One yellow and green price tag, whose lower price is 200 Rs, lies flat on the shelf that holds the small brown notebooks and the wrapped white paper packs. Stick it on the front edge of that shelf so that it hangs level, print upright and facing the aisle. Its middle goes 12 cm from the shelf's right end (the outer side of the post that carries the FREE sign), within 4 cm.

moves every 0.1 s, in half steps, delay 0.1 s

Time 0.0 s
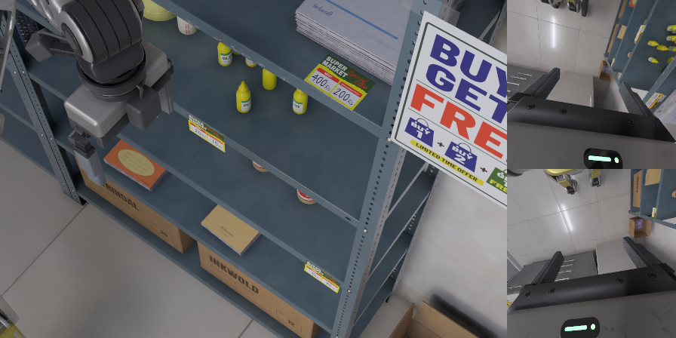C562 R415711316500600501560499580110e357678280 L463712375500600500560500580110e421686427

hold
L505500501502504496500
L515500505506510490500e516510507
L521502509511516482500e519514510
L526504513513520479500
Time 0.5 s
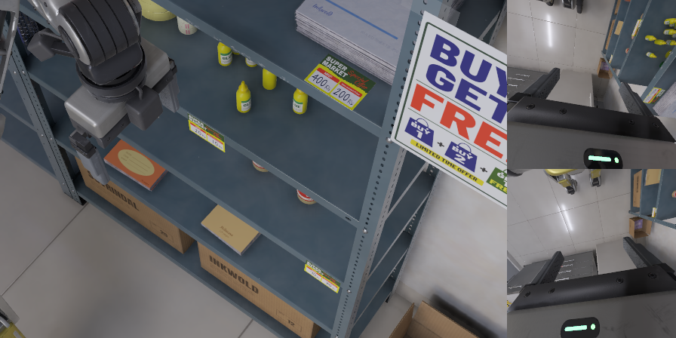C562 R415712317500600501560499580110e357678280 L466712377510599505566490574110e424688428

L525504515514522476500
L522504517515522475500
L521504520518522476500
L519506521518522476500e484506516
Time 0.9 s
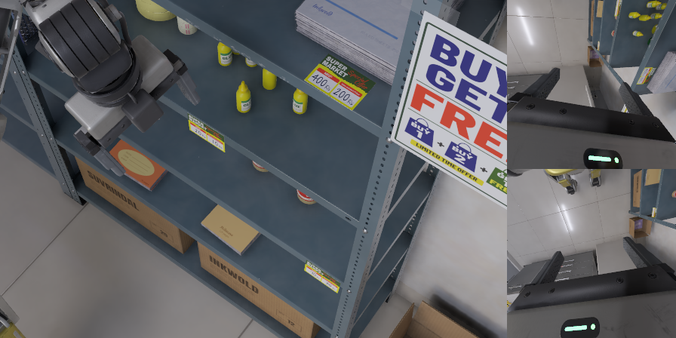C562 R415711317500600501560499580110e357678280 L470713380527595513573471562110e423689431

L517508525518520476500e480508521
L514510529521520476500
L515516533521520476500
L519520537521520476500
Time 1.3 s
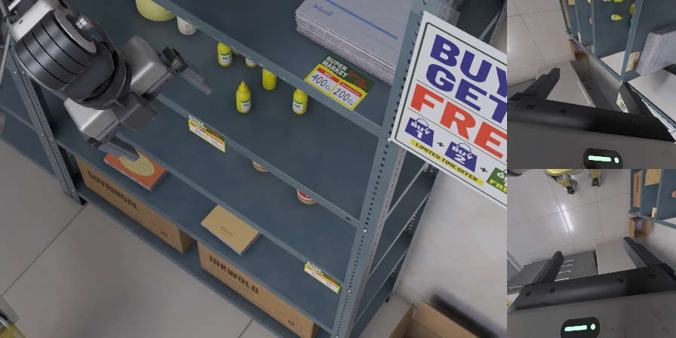C562 R415711316500600501560499580110e357678280 L474715386546586521574450544110e420693436

L524520541522518478500
L528522544524518477500e491536536
L532526544524518477500e479532535
L539526542525516479500e476528530
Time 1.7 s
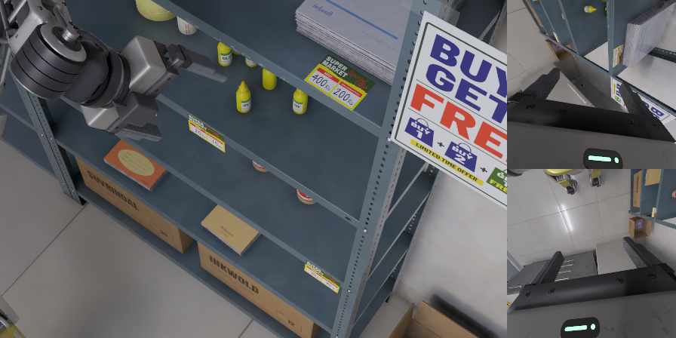C562 R415711316500600501560499580110e357678280 L480720396564572527568431524110e418701445

L545526541525514479500e489536529
L551528540526514478500e501544530
L560528539525514476500e504544528
L567528540525514476500e505546525
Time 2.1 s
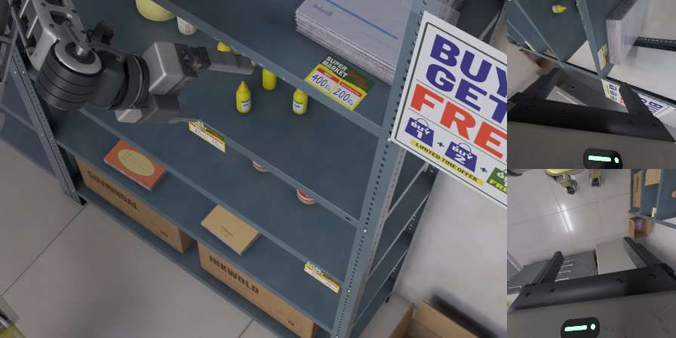C562 R415711317500600501560499580110e357678280 L493727405579552531555417499110e417709451

L562524536525512479500e508542518
L555520526520508483500e506526510
L538514517513504490500e502510503
hold
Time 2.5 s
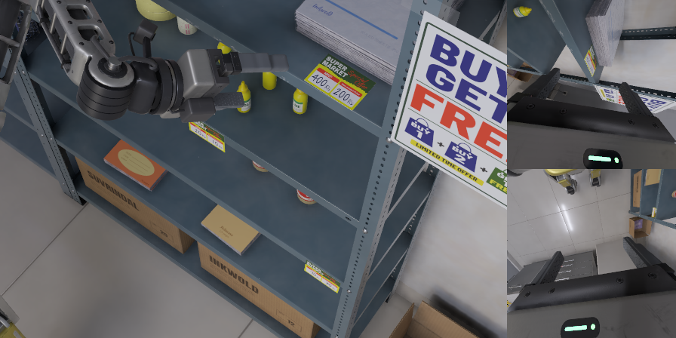C562 R415712316500600501560499580110e357678280 L503731410586540532546413485110e418716454

hold
hold
L502504499499498498500
L517520493499494487500
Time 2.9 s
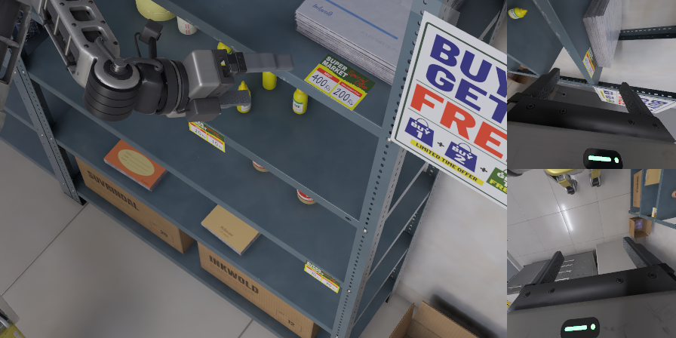C562 R415711317500600501560499580110e357678280 L503731410586539533546412486110e418716454

L530536487497488474500
L539544487496486470500
L543544491496486470500
L546542496496484470500
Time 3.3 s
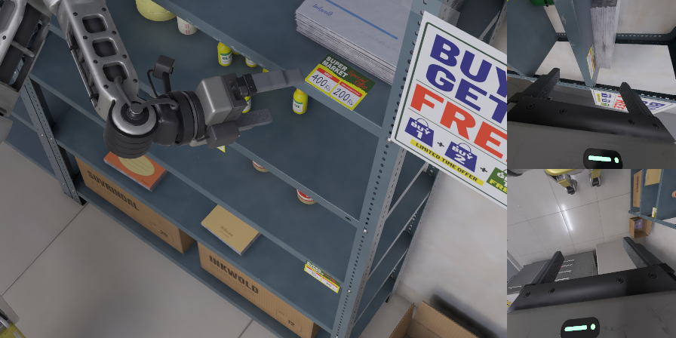C562 R415711316500600501560499580110e357678280 L511740408589522540528404492110e431721450

L548542500497484467500
L550540503497486467500
L553538511496486470500
L554534533498488476500
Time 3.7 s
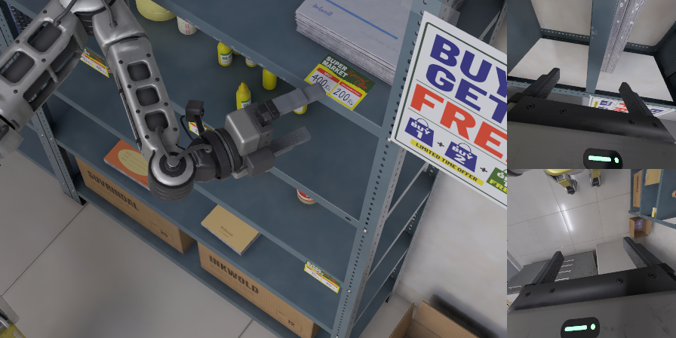C562 R415711316500600501560499580110e357678280 L522748409586503550505400497110e444738446

L553530555500492484500
L545520557
L533516545499500498500
L521512527
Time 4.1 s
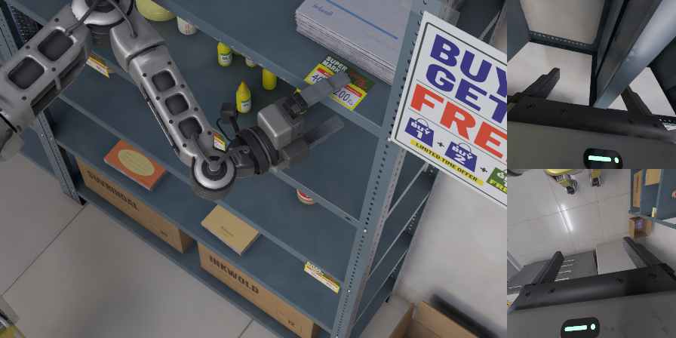C562 R415711316500600501560499580110e357678280 L532754421584497554498400497110e444737446

L509512511500500500500
L502514503
L500516500
L496510498
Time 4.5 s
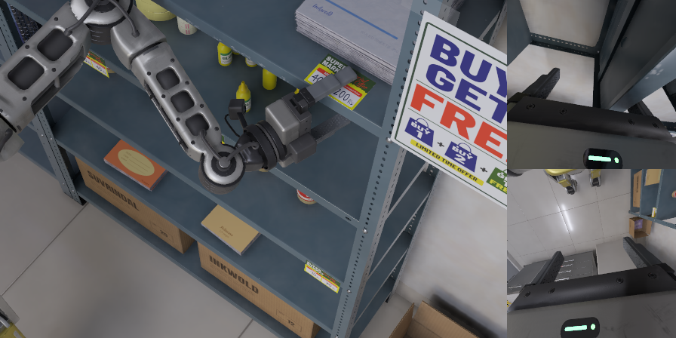C562 R415711316500600501560499580110e357678280 L533756421584496553497400497110e444737446

L494512494
L492512491
L490510487
hold
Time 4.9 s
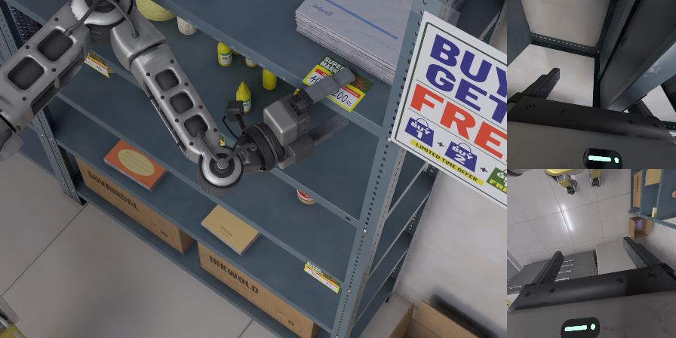C562 R415712317500600501560499580110e357678280 L532756420584497554498400498110e444738446

hold
L500510496
hold
hold
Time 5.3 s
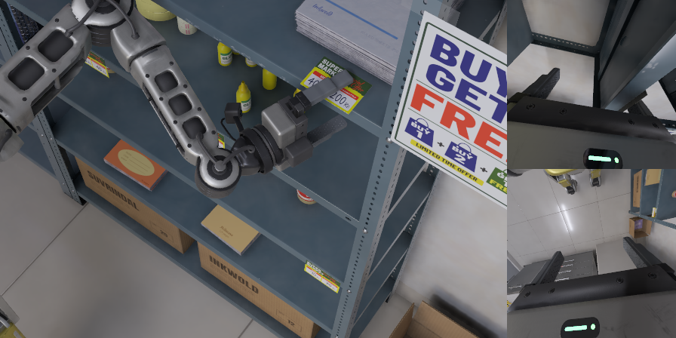C562 R415711316500600501560499580110e357678280 L532756420584497554498400498110e444738446

hold
hold
hold
hold
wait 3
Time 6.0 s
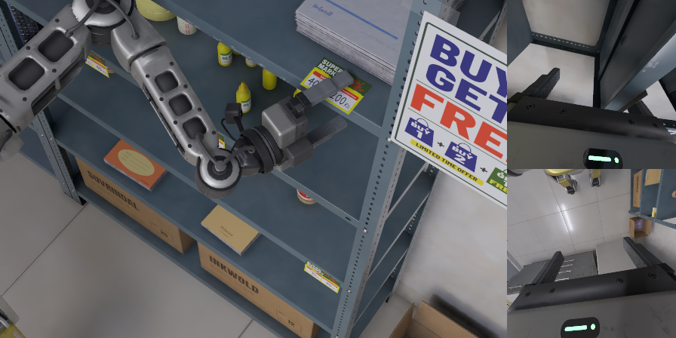C562 R415711316500600501560499580110e357678280 L532756420584497554498400498110e444738446

hold
hold
hold
hold
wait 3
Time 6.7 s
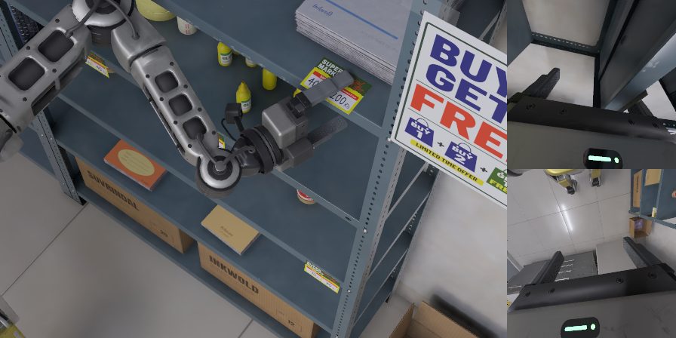C562 R415711316500600501560499580110e357678280 L532756420584497554498400497110e444738446

hold
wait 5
L497506499510500494500
L500502500518500487500
L500500500522500482500
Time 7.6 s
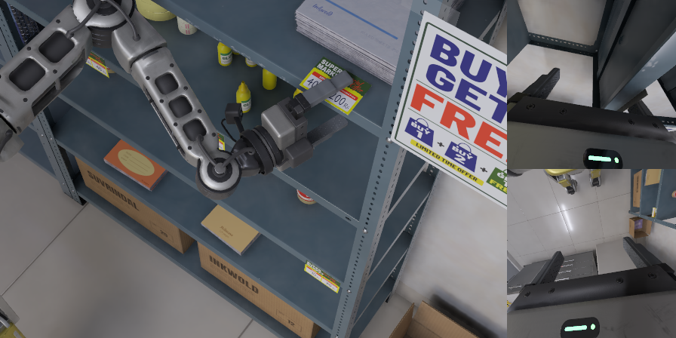C562 R415711317500600501560499580110e357678280 L532755420584487553492401490110e445739446

L500500500525498483500
L500500500527498482500
L501500502526498480500
L501500502527498479500
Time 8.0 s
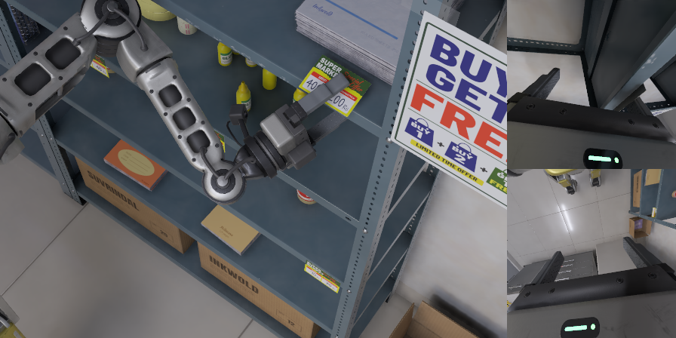C562 R415711316500600501560499580110e357678280 L532753421580469551480406474110e446745445

L501500502527498479500
L501502502527498479500
L502502503527498479500
L502502503527498479500
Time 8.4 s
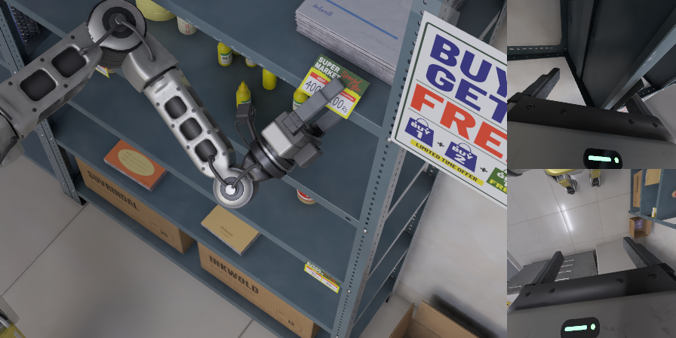C562 R415711316500600501560499580110e357678280 L532751421573447544466417456110e447751444

L502502503528500481500
L502502503530500480500
L502502503529500478500
L504502502529500478500
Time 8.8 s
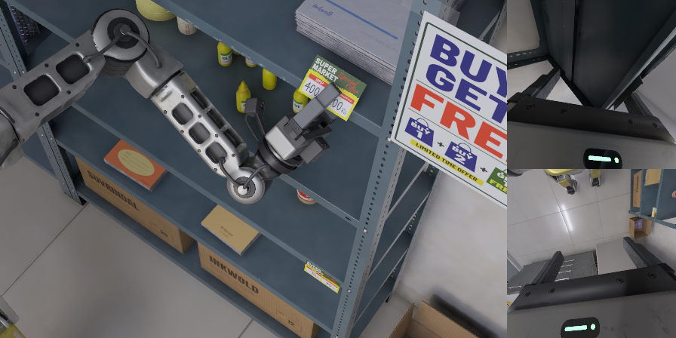C562 R415711316500600501560499580110e357678280 L533749421563429531455434440110e447756444

L505502504529500478500
L506500506530500480500
L504502507528498481500
L503508505520498486500
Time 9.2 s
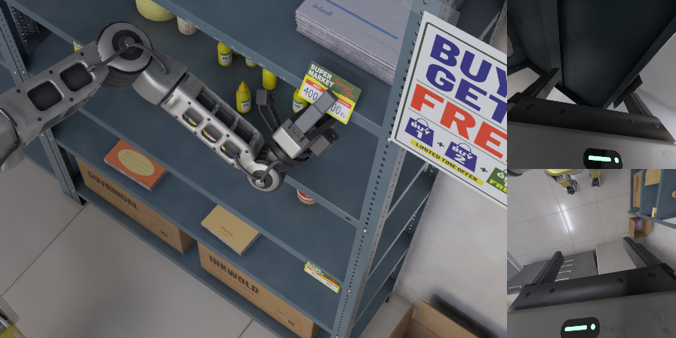C562 R415711316500600501560499580110e357678280 L533747422549413512445459427110e448761442

L505516504510500494500
L506520506503500498500
L507522508
L509524511
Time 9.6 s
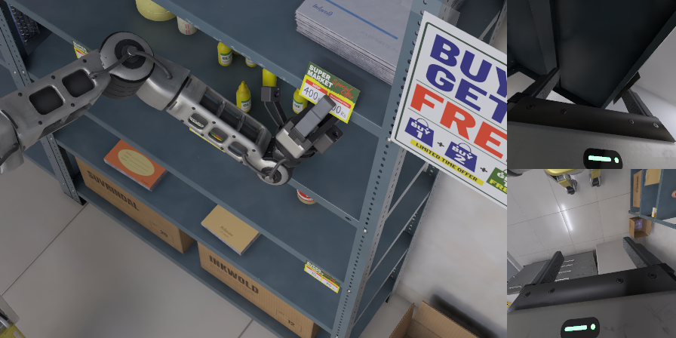C562 R414711316500600501560499580110e357678280 L532749421546412508444464426110e448764440

L512522516
L512516516
hold
hold
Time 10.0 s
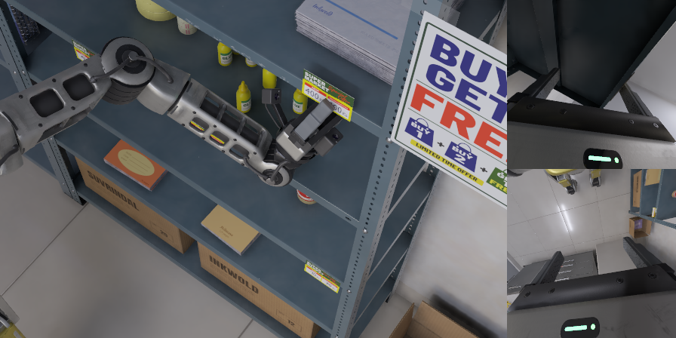C562 R414711316500600501560499580110e357678280 L533750421545411507443465426110e448766440

L512512516496498505500
hold
hold
L512516516
L512520516
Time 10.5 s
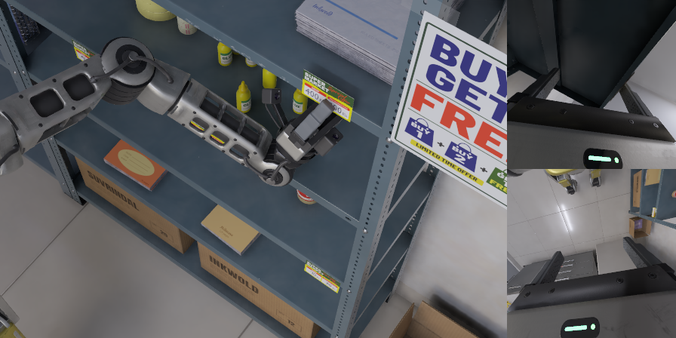C562 R414711316500600501560499580110e357678280 L532750421545411507443465425110e448766440

L512524516
L512524516
hold
hold
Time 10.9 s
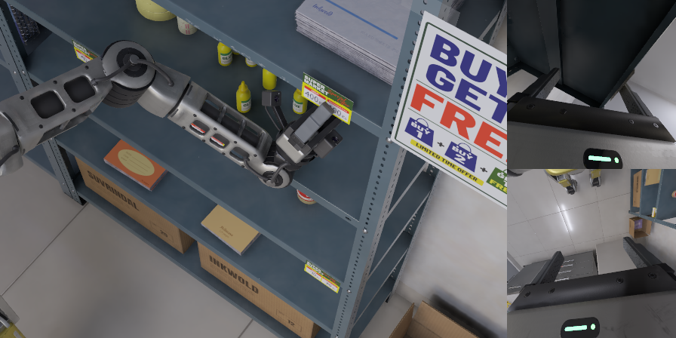C562 R414711316500600501560499580110e357678280 L532752421545411507443465425110e448767439

hold
L512516516
L512518516
L512518516
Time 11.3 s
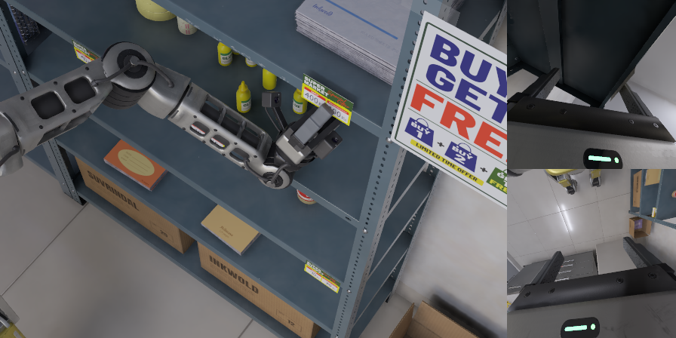C562 R414711316500600501560499580110e357678280 L532753421545411507443465425110e448768439

hold
hold
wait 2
L510514513488498511500
L506514510478498518500
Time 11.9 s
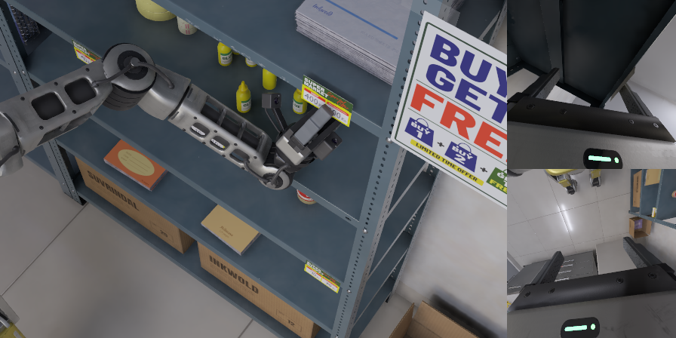C562 R414711316500600501560499580110e357678280 L532753421546411507443465426110e448767439

L505514509471498522500
L503512505467498524500
L502512503466498525500
L502512503464498526500
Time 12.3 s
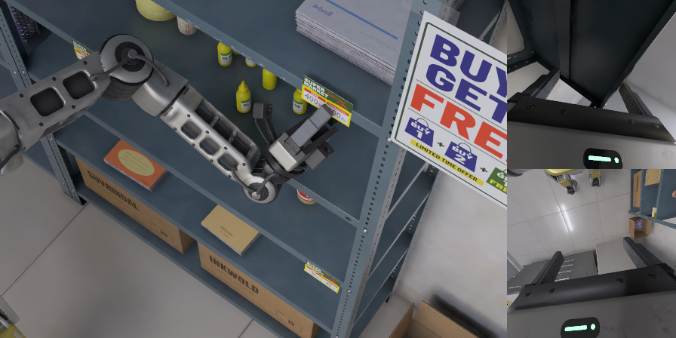C562 R415711316500600501560499580110e357678280 L531756420558422523450444434110e447764442

L499510503465498527500
L499510503467498526500
L500508500466498525500
L500508500464498526500
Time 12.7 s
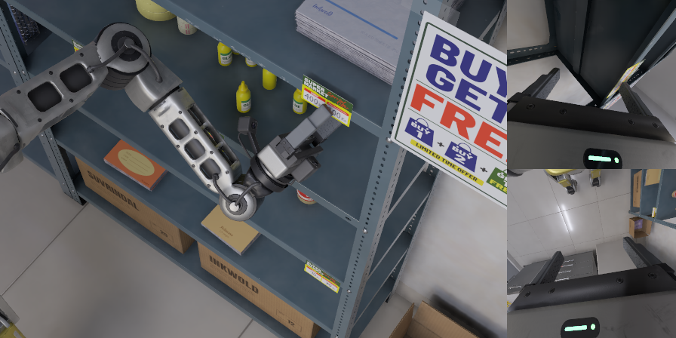C562 R415711316500600501560499580110e357678280 L530759418570439538462424448110e446760443

L499506498464498526500
L499504498466498525500
L499504498466500525500
L499502498466500525500
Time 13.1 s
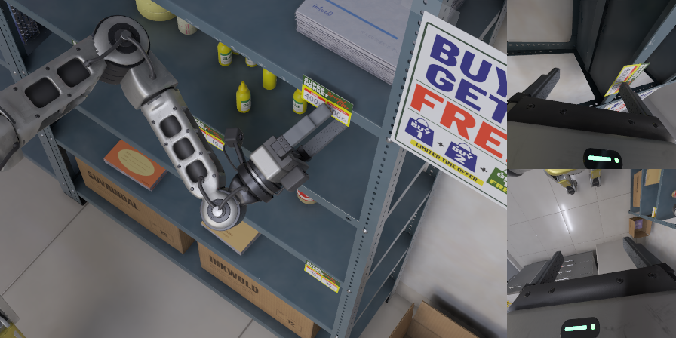C562 R415711316500600501560499580110e357678280 L528761415578462549476409467110e447756444

L496500498466498525500
L496500498466498525500
L498498497466498525500
L498498497466498525500
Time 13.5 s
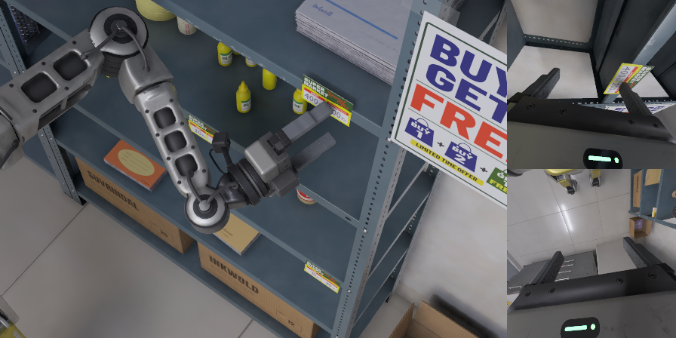C562 R415711316500600501560499580110e357678280 L525761412582487555492401488110e447752444

L498496497466498525500
L497496495466498525500
L497494495466498525500
L497494495467498524500
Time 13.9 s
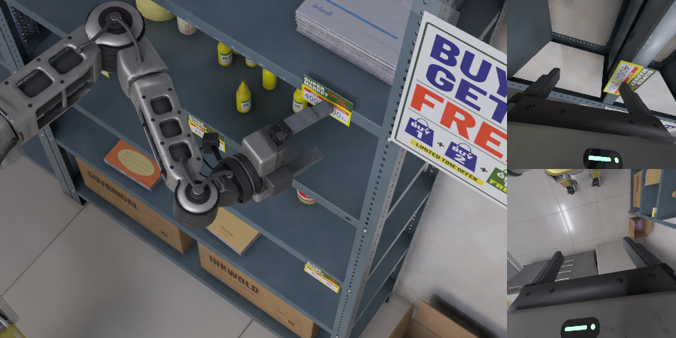C562 R415711316500600501560499580110e357678280 L523761408582517555511402514109e447750444

L498492497470498520500
L500494500475500517500
L503496505484500509500
hold
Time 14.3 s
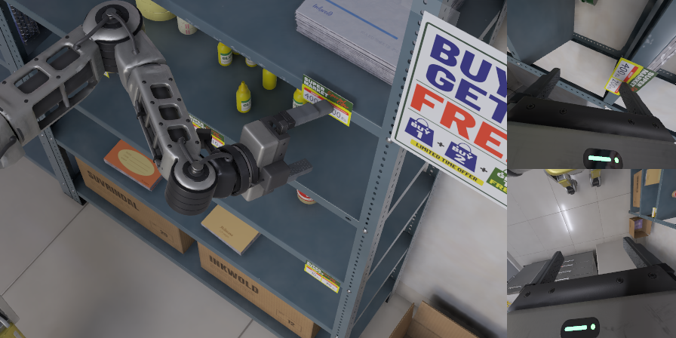C562 R415711316500600501560499580110e357678280 L521760406579534550522407528109e447748444

L509498511
hold
hold
L509502511497496502500
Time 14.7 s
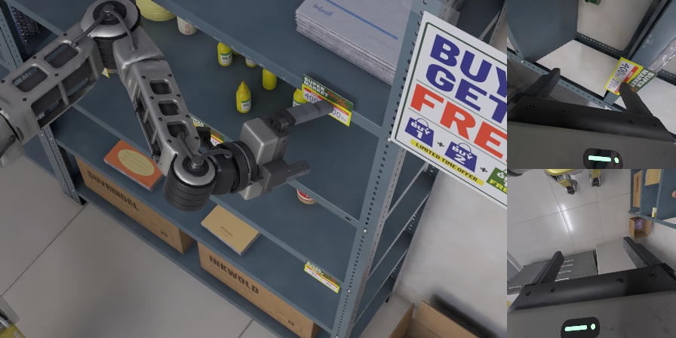C562 R415711316500600501560499580110e357678280 L521760406579534550522407528109e447748444

L509508511
L509512511
L509516511
L506518510
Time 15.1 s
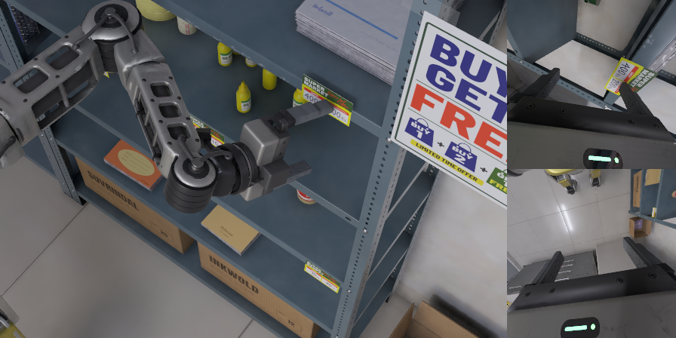C562 R415711316500600501560499580110e357678280 L521760406580532551521406527110e448749444

L506522510
hold
hold
hold
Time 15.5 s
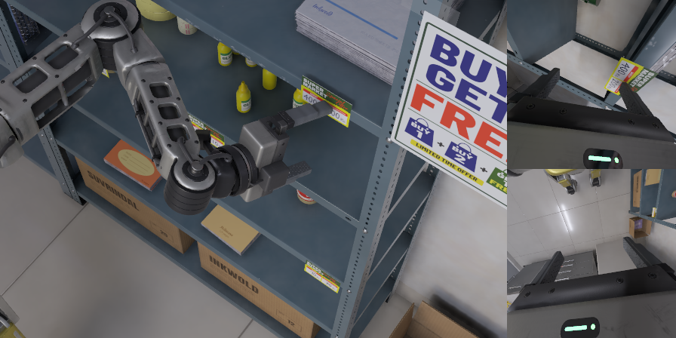C562 R414711316500600501560499580110e357678280 L521761406580532551520406527110e447749444

L506514506
L504514502
hold
hold
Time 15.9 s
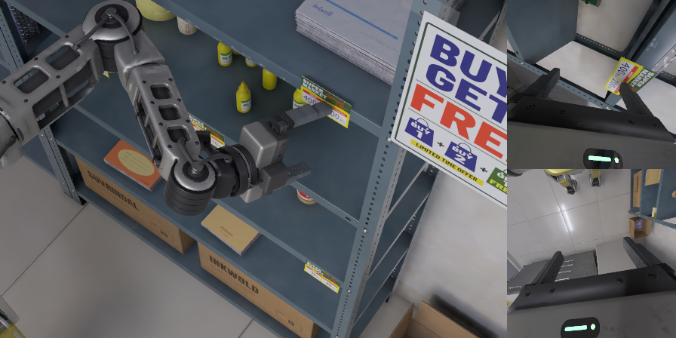C562 R415711316500600501560499580110e357678280 L521762406579533552521406528110e448750444

hold
L508504507
L510500510
L514500515
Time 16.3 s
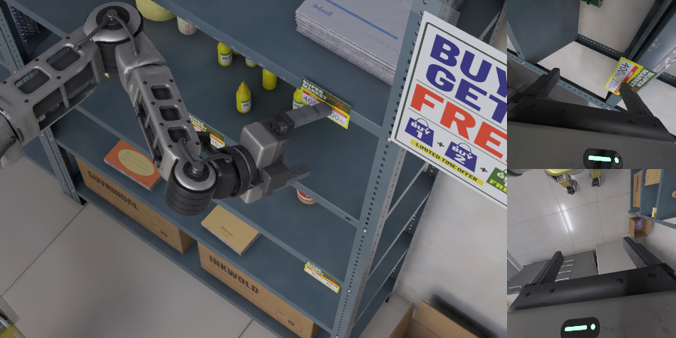C562 R415711316500600501560499580110e357678280 L521762406579533551521406528109e448750444

L517500518
hold
hold
hold
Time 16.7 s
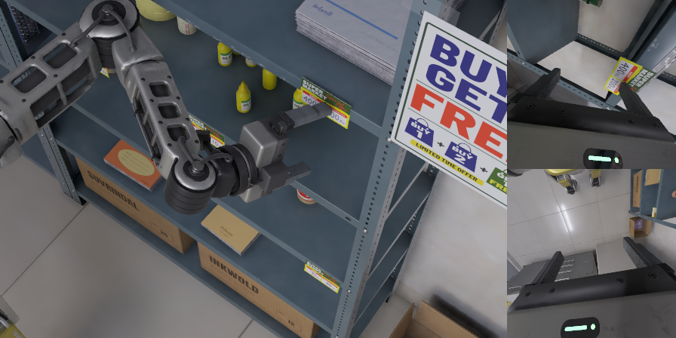C562 R414711316500600501560499580110e357678280 L521762406579533551521406528108e447748444

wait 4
L513500514
L508500509
L504500507
L502500503
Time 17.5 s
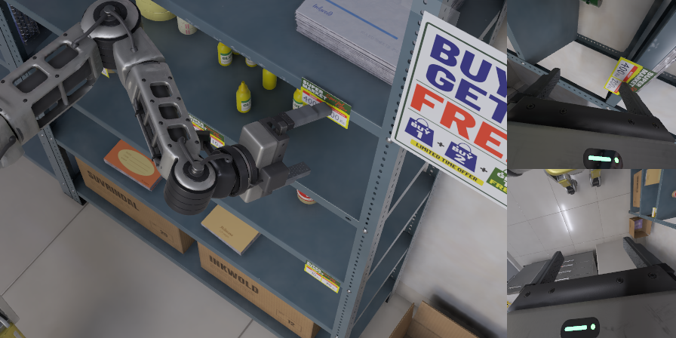C562 R415711316500600501560499580110e357678280 L521762406579533551521406528109e447749444

L500500504
L499500503
L497500506
L495500507
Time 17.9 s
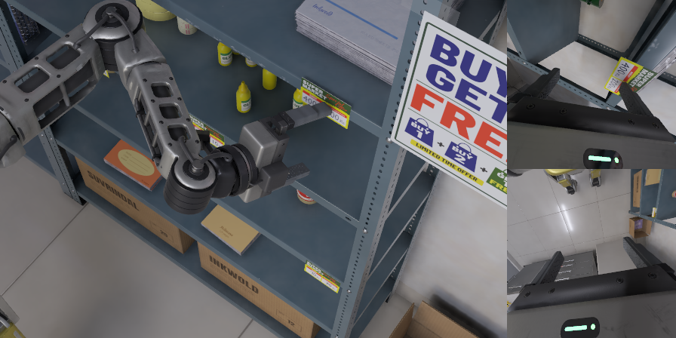C562 R415712316500600501560499580110e357678280 L520762406579535551522407529110e447748444

L495500507
hold
hold
hold
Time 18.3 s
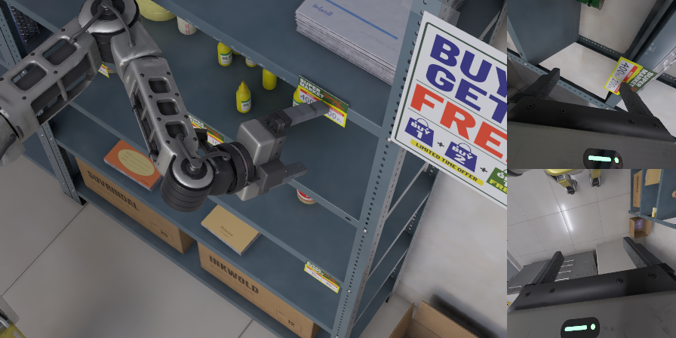C562 R415712316500600501560499580110e357678280 L519762407579535551522407529110e447745445

L502496503
L505490504
L505484504
L506480506
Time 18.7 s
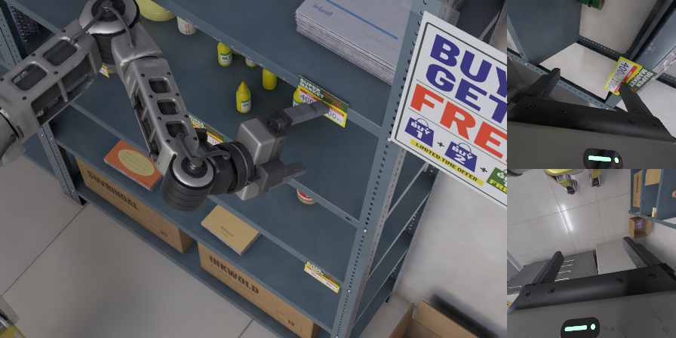C562 R415711316500600501560499580110e357678280 L519760407578535551523407529109e447746445

L508488509
L511492512
L513490514
L514486515499500498493
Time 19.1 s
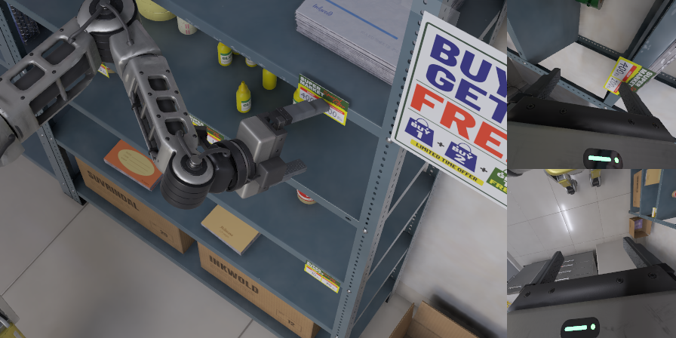C562 R415711316500600501560499580110e357678280 L519760407578535551523407529108e447744445

L515482517
L514486515498498501493
L515482517
L514484515498498501492
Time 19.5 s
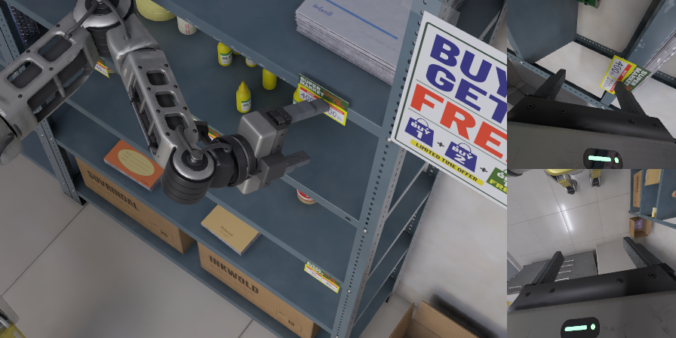C562 R415711316500600501560499580110e357678280 L520758408579535551523407529090e446742445

L515482517
L514486515499500498493
L515482517499498498500
L514484515498498501493
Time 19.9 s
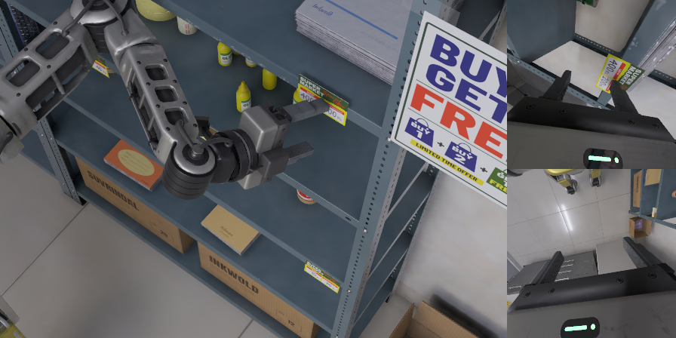C562 R415711316500600501560499580110e357678280 L520756408579535550523407530071e445740446

L515482517
L514484515500500500493
L515480517
L515484517501498497492e500502500
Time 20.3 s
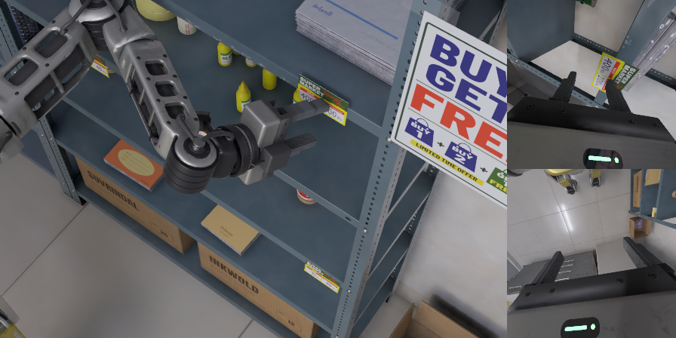C562 R415711316500600501560499580110e357678280 L521754409579536550524408530054e445739446

L516480516501498497500
L514484515500498500493
L515482517
L514486515501498497493
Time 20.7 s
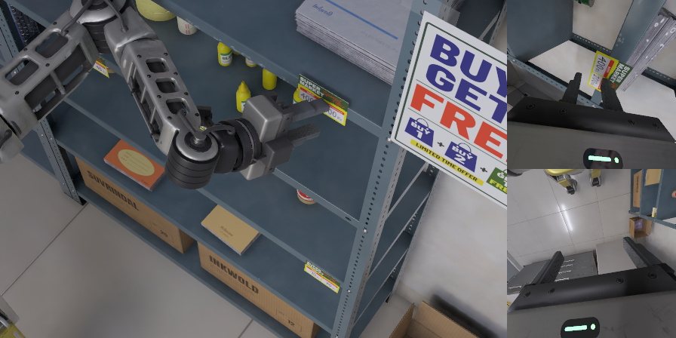C562 R415711316500600501560499580110e357678280 L522751410578536551523407530028e445741446

L515484517
L513492514
hold
hold
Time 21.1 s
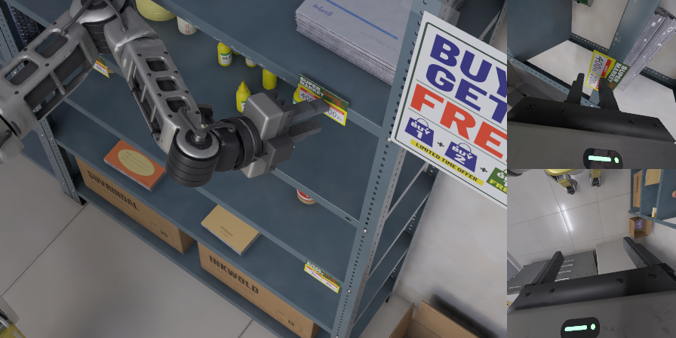C562 R415711316500600501560499580110e357678280 L522751410578536551523407530027e445741446

L509490508
L506488506
L506484506
L506482506
